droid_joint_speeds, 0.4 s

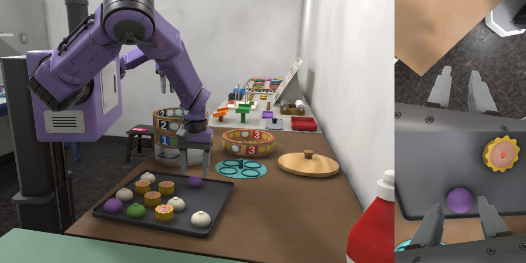R joints 132 32 38 124 -54 -60 6, 396 -145 942, 0 0 -100, -98 20 0, 54. L joints 114 114 91 137 41 149 -102, 277 418 1092, 0 0 -100, -92 -40 0, 29. Torso joints 784. Base. Camera 396 -1025 1303, 1 96 -27, 100 -1 0

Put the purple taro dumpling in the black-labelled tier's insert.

[-0.12, -0.09, -0.07, -0.03, -0.20, 0.17, 0.06, 0.43, 0.00, 0.00, 0.00, 0.00, 0.00, 0.00, 0.00, 0.69, 0.000, 0.000, 0.000, 0.000]
